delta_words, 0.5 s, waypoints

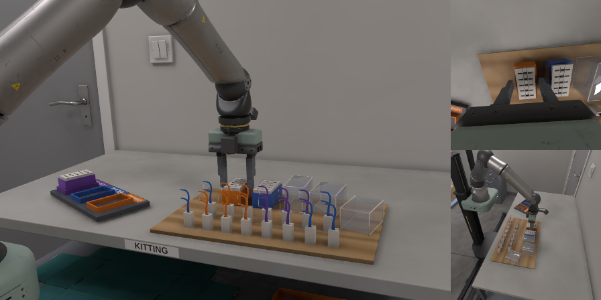R 12 310 979, 0 100 -1, 92 0 -40, 53. Base. Camera 359, -1 23 97, 100 5 0

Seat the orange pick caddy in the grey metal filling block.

R down 13 tipaway 1
